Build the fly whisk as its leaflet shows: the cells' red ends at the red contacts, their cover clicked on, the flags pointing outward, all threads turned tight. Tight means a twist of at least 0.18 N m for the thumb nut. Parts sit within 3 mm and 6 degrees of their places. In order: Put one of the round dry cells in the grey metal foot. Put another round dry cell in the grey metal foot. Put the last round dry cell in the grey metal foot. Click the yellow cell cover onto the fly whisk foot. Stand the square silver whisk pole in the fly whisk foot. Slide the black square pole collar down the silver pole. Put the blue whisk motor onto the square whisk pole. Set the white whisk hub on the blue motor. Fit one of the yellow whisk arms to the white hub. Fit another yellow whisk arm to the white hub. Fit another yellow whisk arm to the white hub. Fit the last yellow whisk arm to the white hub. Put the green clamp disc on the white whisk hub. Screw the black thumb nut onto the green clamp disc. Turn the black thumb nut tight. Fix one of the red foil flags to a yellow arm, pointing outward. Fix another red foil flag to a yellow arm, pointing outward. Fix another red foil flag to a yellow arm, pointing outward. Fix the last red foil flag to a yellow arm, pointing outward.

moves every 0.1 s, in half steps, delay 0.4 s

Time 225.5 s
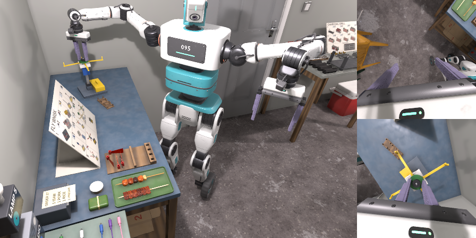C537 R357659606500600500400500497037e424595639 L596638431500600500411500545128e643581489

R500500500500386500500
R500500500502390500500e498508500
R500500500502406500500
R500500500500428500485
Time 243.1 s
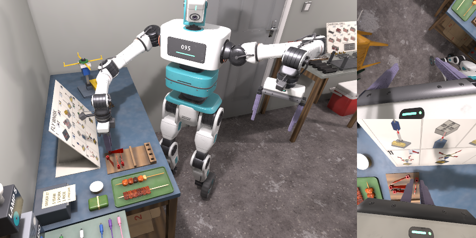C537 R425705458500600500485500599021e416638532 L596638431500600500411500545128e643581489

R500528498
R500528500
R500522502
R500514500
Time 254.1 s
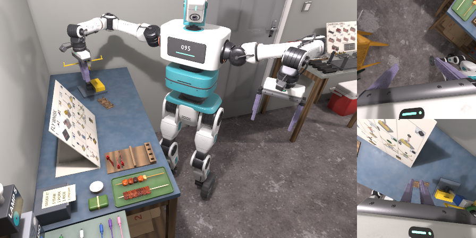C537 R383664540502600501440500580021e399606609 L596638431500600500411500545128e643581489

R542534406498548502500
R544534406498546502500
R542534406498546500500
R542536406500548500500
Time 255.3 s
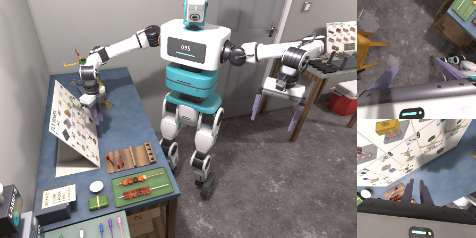C537 R412688477501600500542499591021e403632548 L596638431500600500411500545128e643581489

R527542438498530502500
R515546460498520502500
R507544481498510502500
R501528494
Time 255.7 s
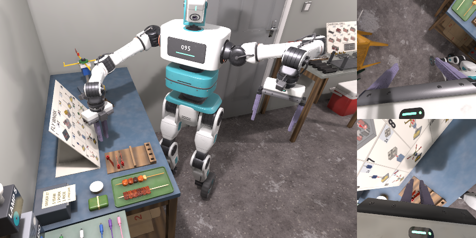C537 R421696457501600501570499572021e416634529 L596638431500600500411500545128e643581489

hold
hold
hold
hold
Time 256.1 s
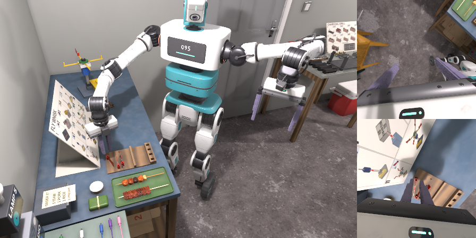C537 R425705450500600501578500562021e422636524 L596638430500600500411500545128e643581489

hold
hold
R500504500500502498500
R498508500
R500516500500502500500
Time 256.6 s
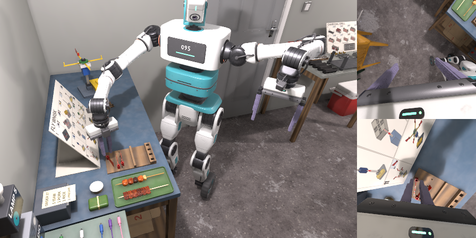C537 R425705449500600500578500562021e422636525 L596638431500600500411500545128e643581489

R500524500
R500528500
R500528500
R500522500
R500514500
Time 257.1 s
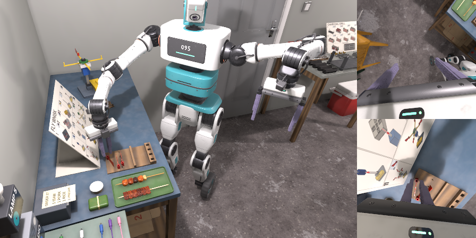C537 R424707449500600500579500561021e423637524 L596638431500600500411500545128e643581489

hold
hold
R500500500500500500497
hold
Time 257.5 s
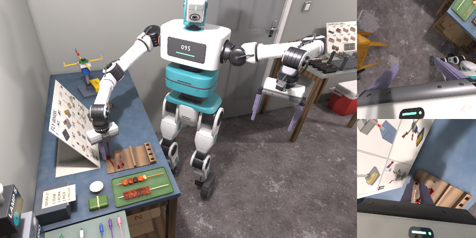C537 R424713449500600500579500561021e424639524 L596638431500600500411500545128e643581489

hold
hold
R500500500500500500497
hold
R500500500500500500497
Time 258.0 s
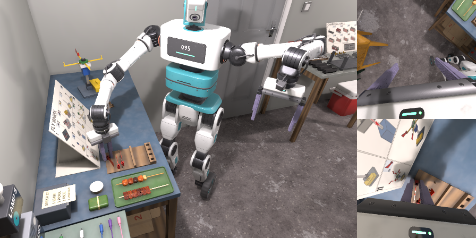C537 R425714449500600500579500561018e424639524 L596638431500600500411500545128e643581489

hold
R500500500500500500497
hold
hold
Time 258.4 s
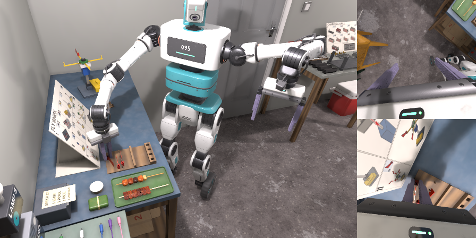C537 R425714449500600500579500561012e424639524 L596638431500600500411500545128e643581489

hold
R500478500
R500454502
R496444510500498500500
R494446523500494500500
R488452545500488498500
R483458566500484498500
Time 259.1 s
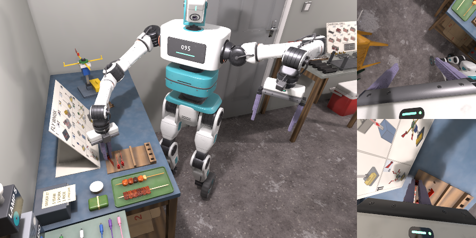C537 R425710449500600500579500561012e423637525 L596638430500600500411500545128e643581489

R480466584500480498500
R478470594500476500500
R478470598502476500500
R477470600502476498500
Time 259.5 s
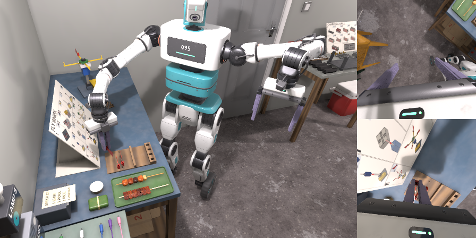C537 R422699457500600499575500566012e413636534 L596638430500600500411500545128e643581488

R478470598502474498500
R477470600502474498500
R476470597500476498500
R476470597500476498500
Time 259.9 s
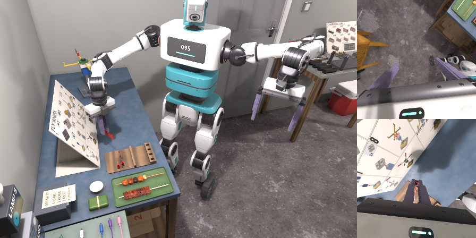C537 R417692477500600499562501578012e402634554 L596638431500600500411500545128e643581489

R477470600502474498500
R477470600502474498500
R476470597502476498500
R476468597502476498500
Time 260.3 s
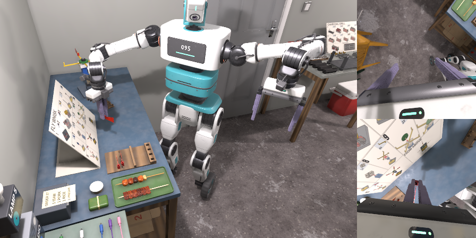C537 R413686496500600499549501587012e397630570 L596638431500600500411500545128e643581489

R478470598500476498500
R478468598500476498500
R478468598502476498500
R476470597502476498500
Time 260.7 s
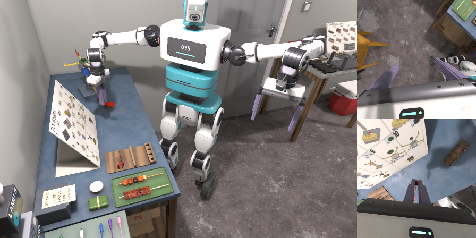C537 R407679518501600499531500595012e395619592 L596638431500600500411500545128e643581489

R475470599500474498500e567430582
R475468599500474500500e573446575
R475468599500476500500
R478470598502476498500
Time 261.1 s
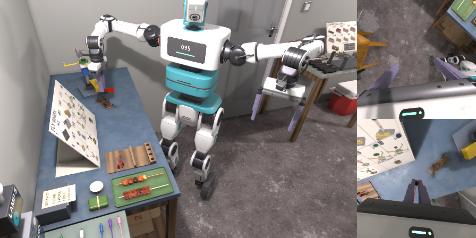C537 R401671542502600500510500599012e406597620 L596638431500600500411500545128e643581489

R478470598502474498500
R475470599502474500500
R475468599502476500500
R476468597502476500500e558500532
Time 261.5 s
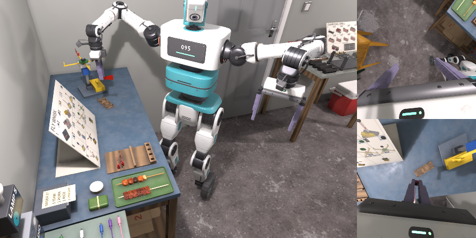C537 R396664564502600500491500600012e423586635 L596638431500600500411500545128e643581489

R478470598502474498500
R476470597502474498500
R476470597502474500500
R476472595502476500500
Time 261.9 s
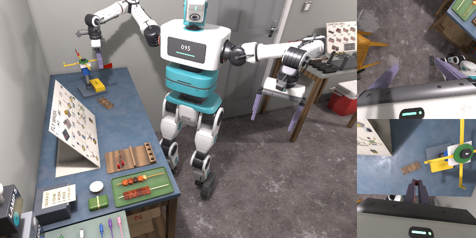C537 R390657586502600501473500596012e438583644 L596638431500600500411500545128e643581489

R479482590502478500500
R481496576502480500500
R487516551500486500500e507518507
R494530525
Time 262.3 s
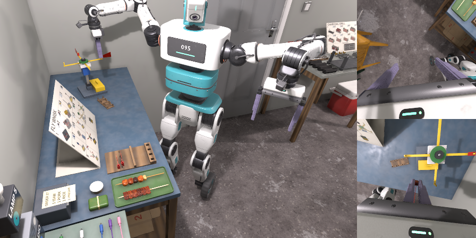C537 R385650608503600502455500589012e446584648 L596638431500600500411500545128e643581489

R496522510502498500500
hold
hold
hold
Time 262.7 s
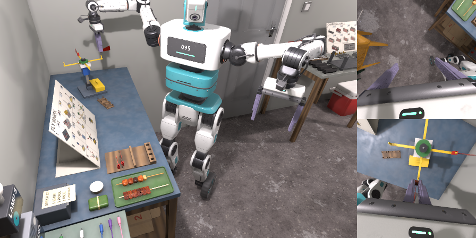C537 R381651622503600501444501583012e449587650 L596638431500600500411500545128e643582489

hold
hold
hold
R498502498500498498500
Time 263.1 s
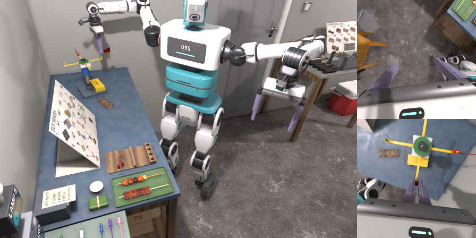C537 R381653622503600502444500583012e449587649 L596638431500600500411500545128e643581489

hold
R498508498
R500516498
R500518500
R500516500
R500518498
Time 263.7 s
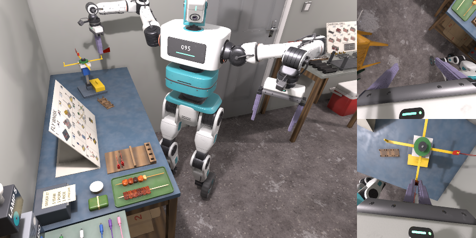C537 R381654622504600503443500582012e448587649 L596638431500600500411500545128e643581489

R500518498
R500516500
R498514500
hold
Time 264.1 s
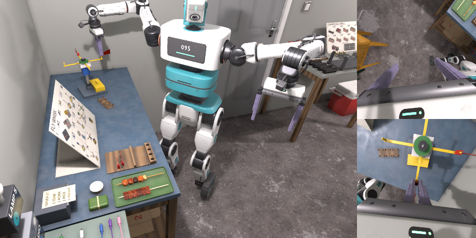C537 R381657622504600503443500582012e447588649 L596638431500600500411500545128e643581489

R500502500
hold
hold
hold
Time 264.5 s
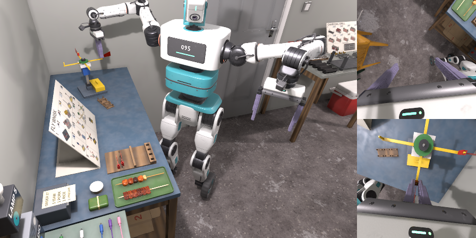C537 R381661622504600503443500582012e447588649 L596638431500600500411500545128e643581489

R500500500502500500509
hold
hold
hold
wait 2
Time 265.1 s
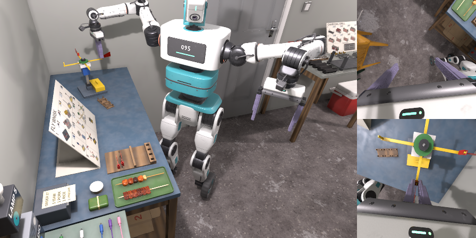C537 R381661622504600503443499582012e447588649 L596638431500600500411500545128e643581489

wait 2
R500476500
R500452498
R504444488e502490498
R511450471498500500540
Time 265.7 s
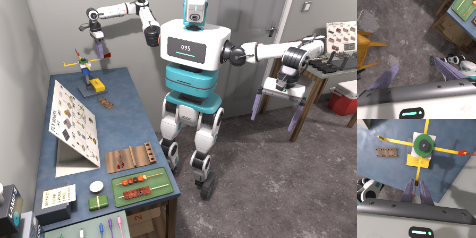C537 R381661622503600503443499582021e447588649 L596638431500600500411500545128e643581489

R518474440498502500540
R527502413500504500540
R531518400500504500540
R531526398500504500540
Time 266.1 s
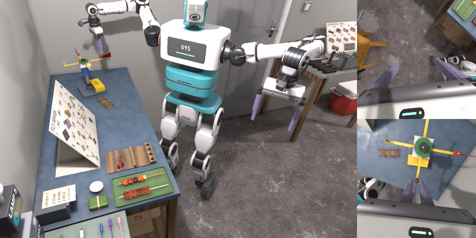C537 R381653621503600503443499582021e447586649 L596638431500600500411500545128e643581489

R531528398498504500500
R531530398498504500500e449508479
R531530400498504500500e441512474
R529530399498504500500e435514467
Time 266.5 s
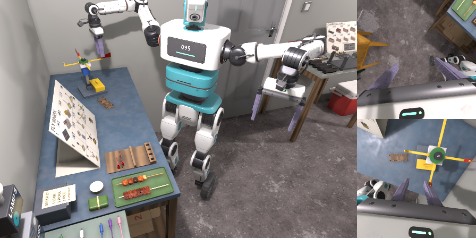C537 R387652601503600503445499584061e442584646 L596638430500600500411500545128e643581489

R529528399498504502500e430518458
R531528398498506502500
R531528398
R531530398498504500500
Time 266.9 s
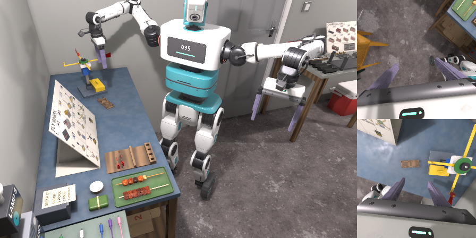C537 R395658579503600503448499585080e429586640 L596638431500600500411500545128e643581489

R531530400498504500500
R531530400498504500500
R529528399498506500500
R531528398
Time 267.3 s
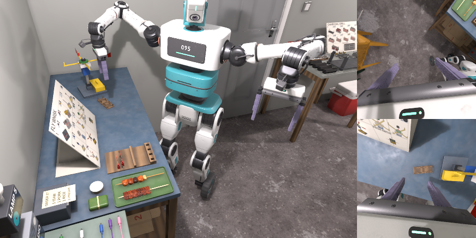C537 R402665556502600503450499587080e411593626 L596638431500600500411500545128e643582489

R531530398498504502500e464576387
R531530398498504502500e478568387
R531528398498504502500e490562387
R531530400
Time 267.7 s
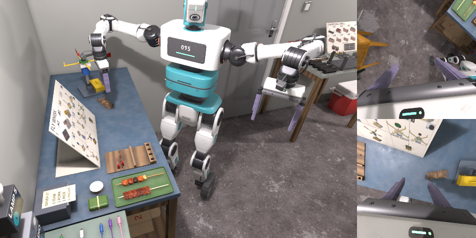C537 R409671534502600502454499589080e397611604 L596638431500600500411500545128e643582489

R531530400498504502500
R531528400
R531528398498504502500
R531530398498504502500
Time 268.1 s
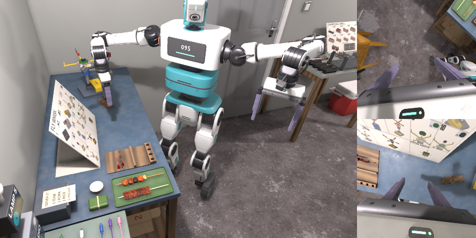C537 R416678511502600502457499590080e395625578 L596638431500600500411500545128e643581489

R531530398498504500500
R531528398498504500500
R531528400498504502500
R531530400498504502500
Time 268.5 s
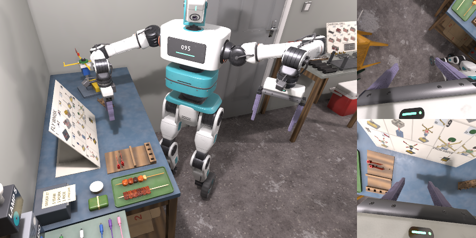C537 R423684489501600501459499591080e401632555 L596638431500600500411500545128e643581489

R529530399496504501500
R526532405
R522534416498502502500
R519540432498504502500
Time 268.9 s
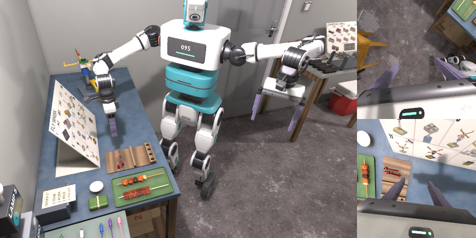C537 R431691467501600502463499593080e412634535 L596638431500600500411500545128e643581489

R512544455
R504542476
R499526492
R498510498
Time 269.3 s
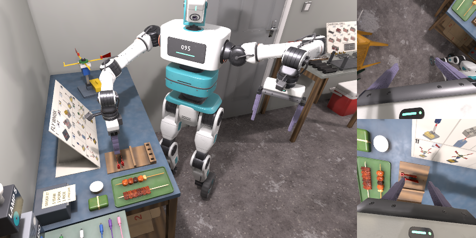C537 R437698447500600502465498594080e427633519 L596638430500600500411500545128e643581489

hold
hold
hold
hold
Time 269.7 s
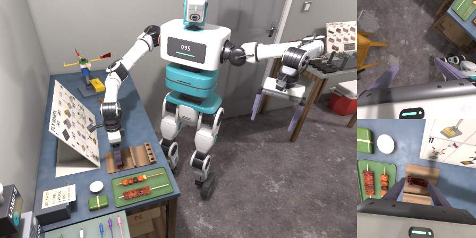C537 R438705443500600501466499594080e431634517 L596638431500600500411500545128e643581489

hold
R498504500500502500500
R498508500
R500518498500502500500
R500526498
R500528500
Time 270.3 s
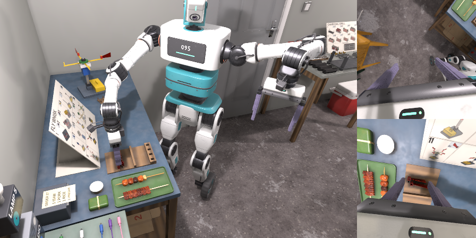C537 R438705443500600500466500594080e431634517 L596638431500600500411500545128e643581489

R500528500
R500522500
R500514500
R500506500
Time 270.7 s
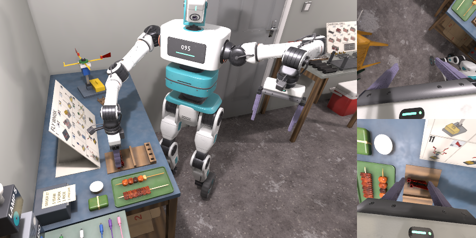C537 R438710442500600500467500594080e432636517 L596638431500600500411500545128e643581489

hold
R500500500498500500497
hold
hold
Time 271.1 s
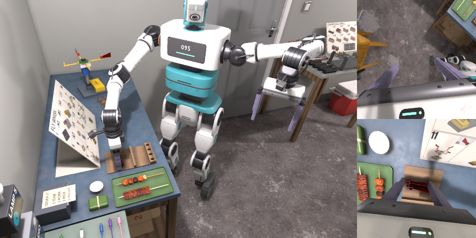C537 R438714442500600500467500594080e433637517 L596638431500600500411500545128e643581489

hold
hold
R500500500500500500497
hold
